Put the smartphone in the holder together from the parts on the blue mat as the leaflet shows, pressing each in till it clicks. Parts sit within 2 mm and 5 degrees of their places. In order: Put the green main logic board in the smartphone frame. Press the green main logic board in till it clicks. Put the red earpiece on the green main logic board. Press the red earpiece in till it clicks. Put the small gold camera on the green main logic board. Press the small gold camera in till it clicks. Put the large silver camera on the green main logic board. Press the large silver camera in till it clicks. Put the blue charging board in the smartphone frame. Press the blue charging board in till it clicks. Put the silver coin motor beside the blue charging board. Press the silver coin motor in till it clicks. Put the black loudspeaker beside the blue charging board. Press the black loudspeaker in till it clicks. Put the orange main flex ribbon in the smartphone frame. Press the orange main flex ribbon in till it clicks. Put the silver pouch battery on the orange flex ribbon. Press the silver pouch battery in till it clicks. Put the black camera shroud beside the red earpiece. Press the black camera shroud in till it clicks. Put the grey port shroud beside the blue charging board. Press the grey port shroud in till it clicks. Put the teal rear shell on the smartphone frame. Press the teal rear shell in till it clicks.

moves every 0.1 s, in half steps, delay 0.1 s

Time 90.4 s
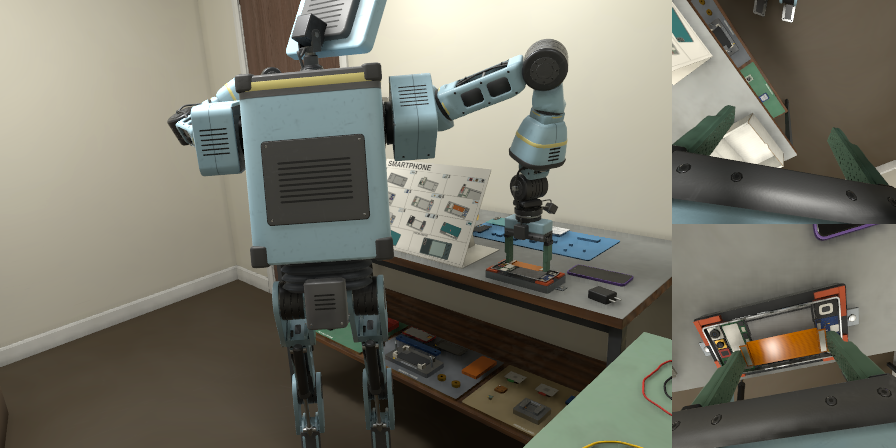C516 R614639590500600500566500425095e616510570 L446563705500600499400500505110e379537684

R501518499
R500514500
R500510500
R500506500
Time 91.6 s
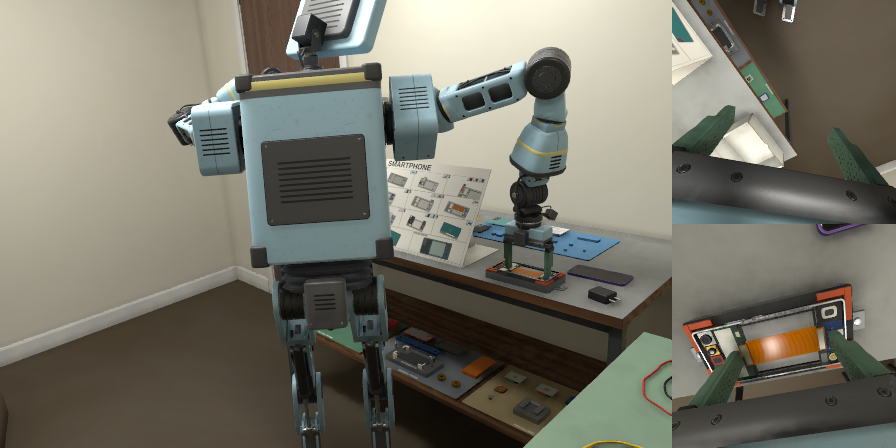C516 R614643590500600500567500425101e617514569 L446563705500600499400500505110e379537684

R500498500
R500494500
hold
R501498501
hold
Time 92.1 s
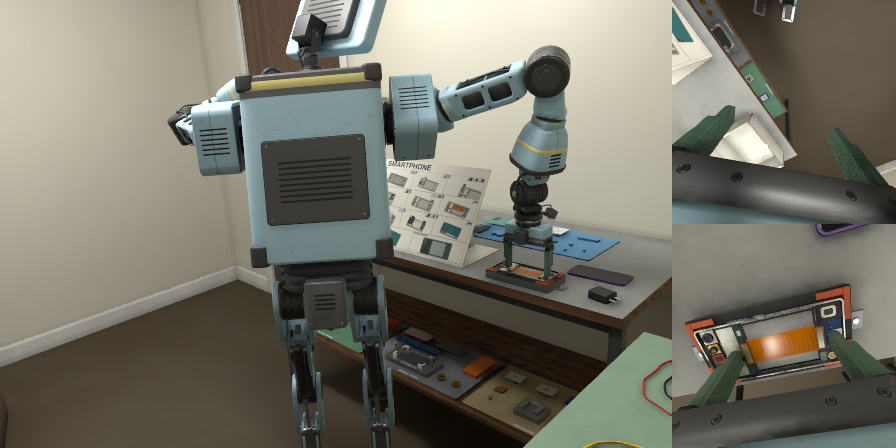C516 R614642590500600500567500425101e616513569 L446563705500600499400500505110e379537684

R500500500500500500460
R500500500500500500460
R500500500500500500460
R500500500500500500460
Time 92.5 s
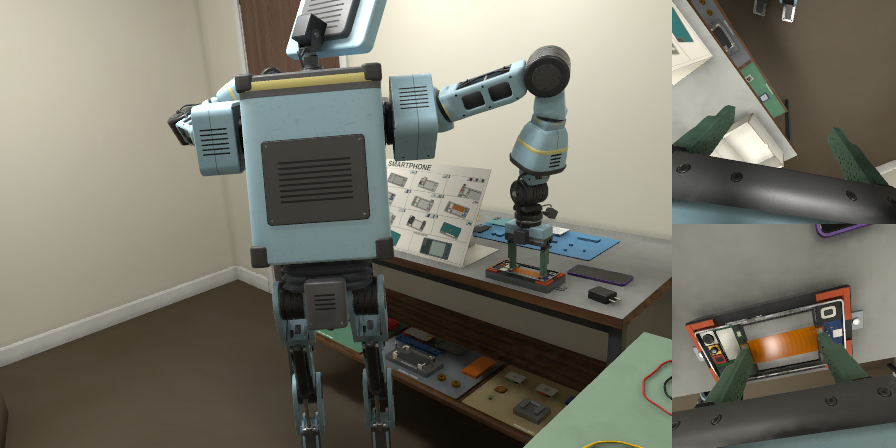C516 R614642590500600500567500425063e616513569 L446563705500600499400500505110e379537684

R500500500500500500460
R500500500500500500460
R500500500500500500466
hold
